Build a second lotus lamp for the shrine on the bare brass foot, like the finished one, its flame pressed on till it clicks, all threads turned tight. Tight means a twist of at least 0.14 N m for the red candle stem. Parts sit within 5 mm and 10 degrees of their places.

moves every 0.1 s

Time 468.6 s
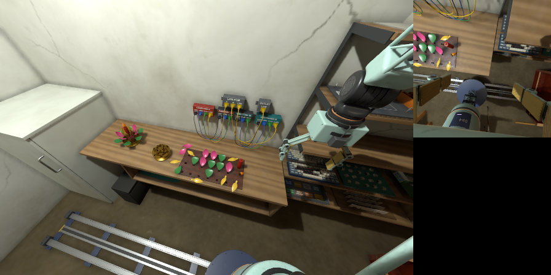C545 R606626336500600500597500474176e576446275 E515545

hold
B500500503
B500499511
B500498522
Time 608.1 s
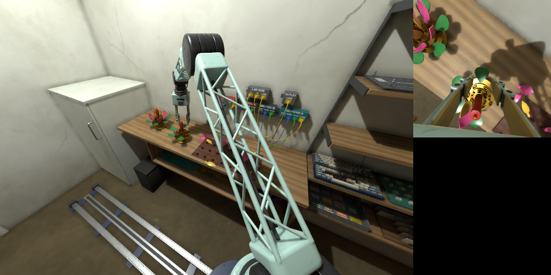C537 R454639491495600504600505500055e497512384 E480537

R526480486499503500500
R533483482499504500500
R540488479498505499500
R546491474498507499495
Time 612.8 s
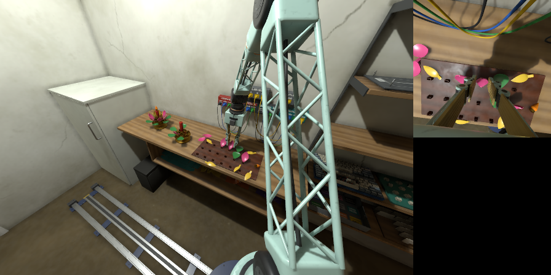C537 R545654441498600496588500452037e546482366 E480537

hold
R500494500500500501496
R500487500
R500480500
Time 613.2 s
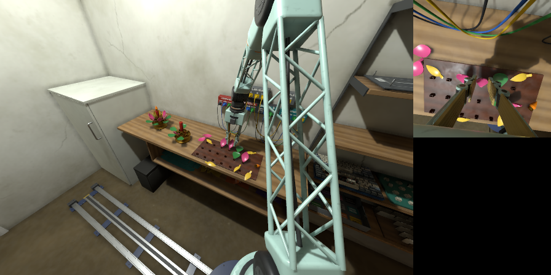C537 R545650441497600497588501452036e546480364 E480537

R498479501
R492477504
R484475509500498500500
R474478514500496499500
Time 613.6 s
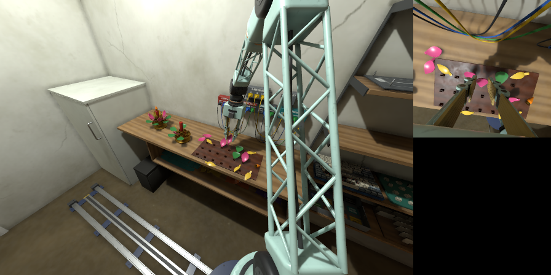C537 R540641444497600497588501453036e544477360 E480537

R465483519500494500500
R454488525500490500500
R448491529501485501500
R444493530502482501500
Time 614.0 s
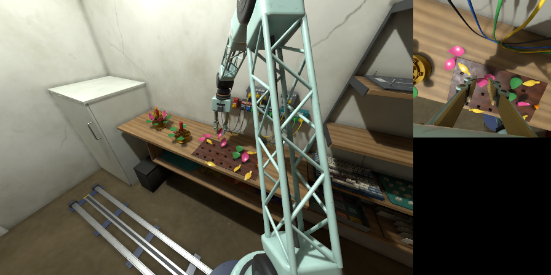C537 R522635454499600496595500468036e535479363 E480537

R443493530502481501500
R443494530502481502500
R443494531502480502500
R444494531502480502500
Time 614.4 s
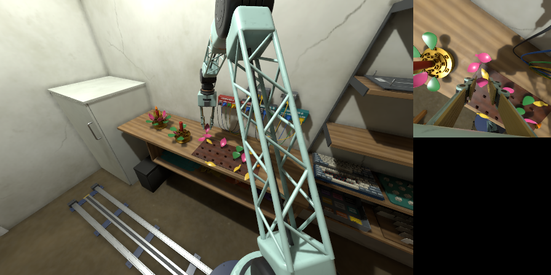C537 R499632467500600497600500496036e522487369 E480537

R443494531503481501500
R443495531503481501500
R443494530503480502500
R444494531502481502500
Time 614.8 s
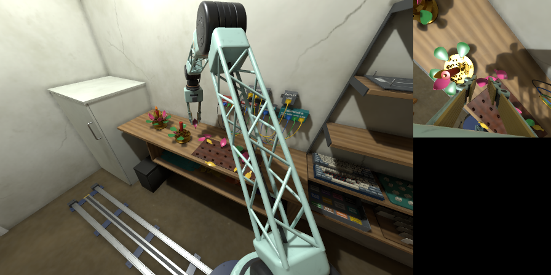C537 R476629479500600498597500523036e509497376 E480537

R443495531502481502500
R442496531502482501500
R444498529503484501500
R450500523503488501500
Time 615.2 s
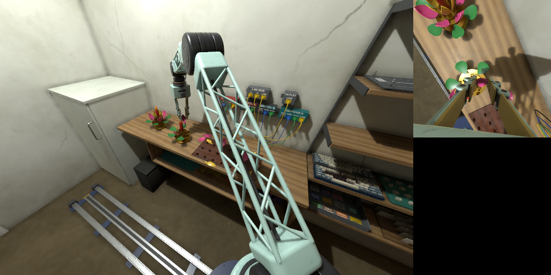C537 R456627490501600499590500543036e496513384 E480537

R457504518502492501500
R469508509502496502500
R480513501501498502500
R493515492
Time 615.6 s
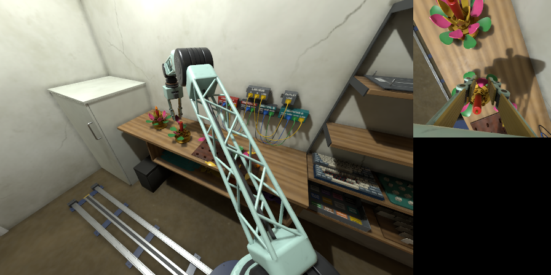C537 R441631494500600501586500551036e488523387 E480537

R503517487501499501500
R507514486
R506508490
R504505494
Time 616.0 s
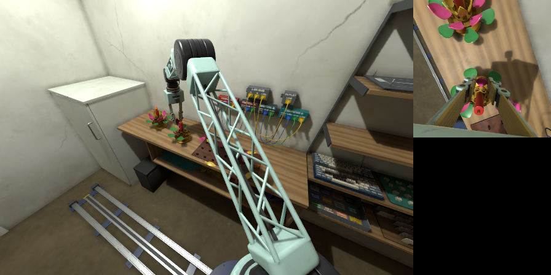C537 R443636489499600502586500551036e489517384 E480537

R502503497
hold
hold
hold
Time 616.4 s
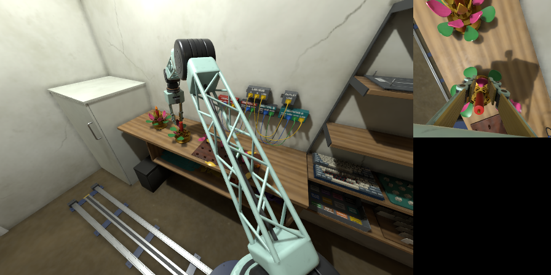C537 R444636488499600501586500551036e489517384 E480537

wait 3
R500500501500501499500
R500501501
R500503500500501499500
R500504500
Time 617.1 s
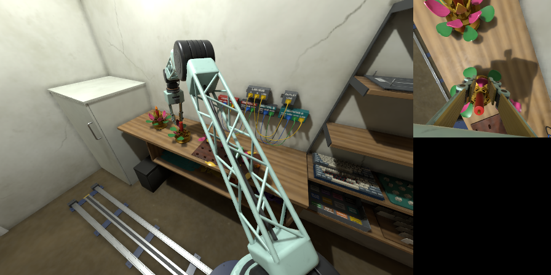C537 R444637489500600501586499550036e489518384 E480537

R500505500
R500505500
R500505500
R500504500
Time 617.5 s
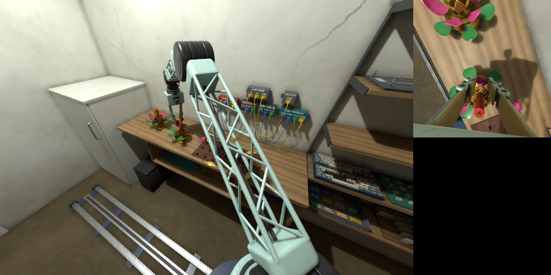C537 R444639489501600501587499550036e488518385 E480537

R500504500
R500504500
R500505500
R500504500
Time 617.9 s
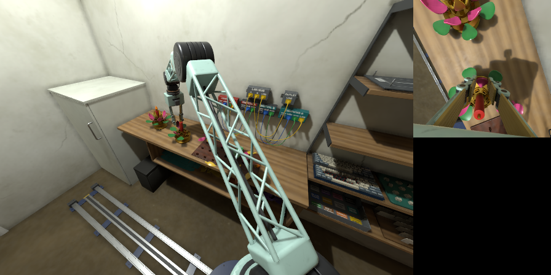C537 R444640489501600501587499550036e488519385 E480537

hold
hold
R500500500500500500514
hold
hold
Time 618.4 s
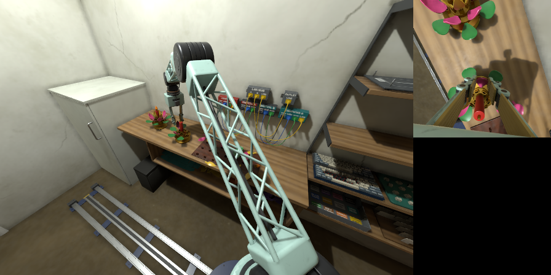C537 R444641489501600501587499550037e488519385 E480537

hold
hold
hold
hold
hold
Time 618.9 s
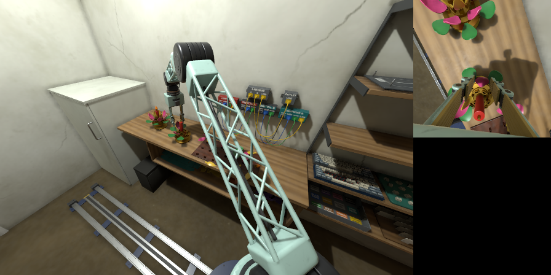C537 R444641489501600501587499550050e488519385 E480537

R500494500
R500486500
R501476499
R503471499
